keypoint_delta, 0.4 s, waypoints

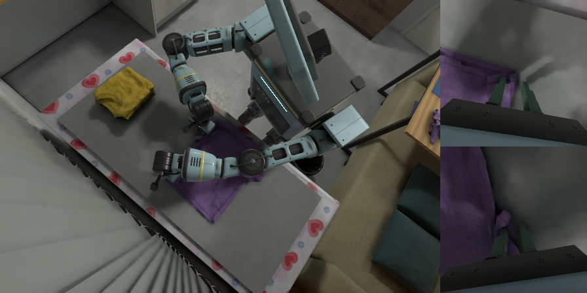R 75 1052 392, 5 100 -4, -78 7 62, 25. L -62 1050 182, 4 100 -3, -77 5 63, 32. Base. Camera 1086, 15 95 29, 99 -16 0

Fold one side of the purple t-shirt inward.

R500504500 L500505500 B500500500
